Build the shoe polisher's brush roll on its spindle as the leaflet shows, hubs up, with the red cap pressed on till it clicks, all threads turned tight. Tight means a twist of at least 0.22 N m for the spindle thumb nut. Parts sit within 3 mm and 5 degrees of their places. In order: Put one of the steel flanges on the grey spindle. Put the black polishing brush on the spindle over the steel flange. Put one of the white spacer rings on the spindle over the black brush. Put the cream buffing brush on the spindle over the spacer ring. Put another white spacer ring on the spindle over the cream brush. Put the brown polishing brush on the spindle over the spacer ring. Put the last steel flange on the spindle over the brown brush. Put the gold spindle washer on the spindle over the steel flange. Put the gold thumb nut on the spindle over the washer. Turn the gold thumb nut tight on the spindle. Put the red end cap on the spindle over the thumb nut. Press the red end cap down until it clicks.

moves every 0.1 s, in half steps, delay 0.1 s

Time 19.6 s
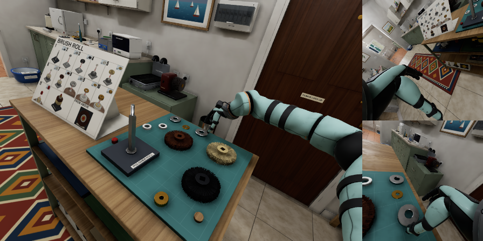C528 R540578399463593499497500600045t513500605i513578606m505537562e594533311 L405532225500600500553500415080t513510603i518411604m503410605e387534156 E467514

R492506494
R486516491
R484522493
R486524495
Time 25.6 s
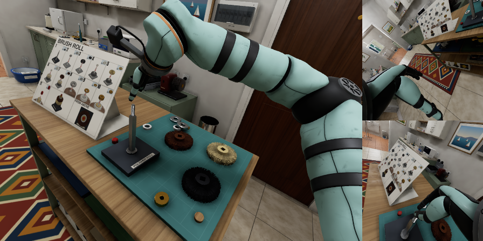C528 R473538351462593499496500600000t513531604i514547606m505537562e564513317 L405532226500600500553500415080t513510603i518411604m503410605e387534156 E467514

R517506511500500502500t500490500i499511500
R531516525t500485500i499517500
R550530544498500504500t500482500i499519500
R563542557496502506500t500482500i499519500
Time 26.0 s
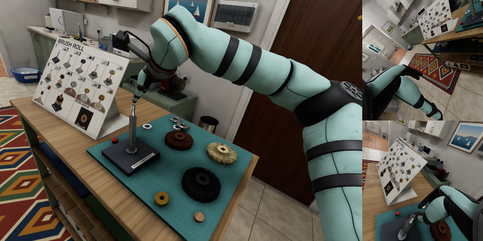C528 R476540354462592498496500600009t513524605i513554606m505537562e567515318 L405532226500600500553500415080t513510603i518411604m503410605e387534156 E467514

R569550565496502508500t500483500i500516500
R569552567498500508500t500489500
R567552569498500508500
R565552569496502508500i500502500
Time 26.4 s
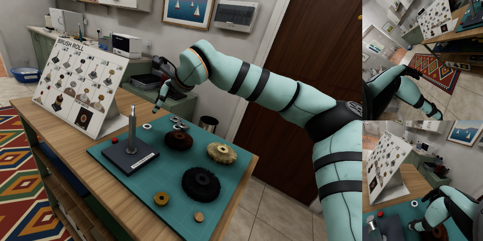C528 R489551369457590496497503600039t513504605i513575606m505537562e578523318 L405532226500600500553500415080t513510603i518411604m503410605e387534156 E467514

R565552569496502506500
R567550571498502506500
R569548569498500508500
R569548567498500508500
